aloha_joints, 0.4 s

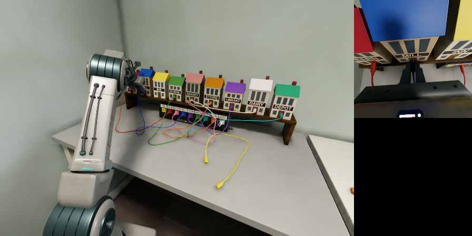R joints -8 36 19 64 -42 53 51, 768 157 159, 62 -15 -77, -23 -97 0, 10. Torso joints 310. Base. Camera -112 -253 430, 88 19 -43, 21 -98 1
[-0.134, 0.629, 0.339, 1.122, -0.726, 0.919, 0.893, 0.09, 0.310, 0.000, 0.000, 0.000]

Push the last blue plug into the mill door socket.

[-0.131, 0.669, 0.332, 1.061, -0.731, 0.918, 0.867, 0.00, 0.310, 0.000, 0.000, 0.001]
